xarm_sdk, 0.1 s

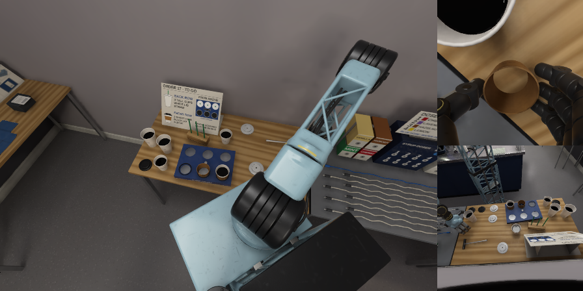R 291 -575 79, 2 0 -100, 100 9 1, 71, tips 0 -47 176, 30 43 178, 0 48 178, -30 43 178. Base. Camera 1 168 1176, 47 -26 -84, -49 -87 0
arm.set_servo_cartesian([290.9, -575.5, 79.2, 179.1, 0.3, 95.3])
arm.set_gripper_position(397)
arm.move_thumb(0.0, -46.8, 175.7)
arm.move_index(30.3, 42.7, 178.0)
arm.move_middle(0.0, 47.6, 178.1)
arm.move_ring(-30.3, 42.9, 178.2)
base.move(0.0, 0.0, 0.0)

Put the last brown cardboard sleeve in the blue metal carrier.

arm.set_servo_cartesian([293.7, -570.2, 111.7, 179.2, 0.3, 95.3])
arm.set_gripper_position(313)
arm.move_thumb(0.0, -43.4, 175.7)
arm.move_index(30.3, 42.6, 178.0)
arm.move_middle(0.0, 42.4, 177.9)
arm.move_ring(-30.3, 43.1, 178.1)
base.move(0.3, 0.0, 0.0)
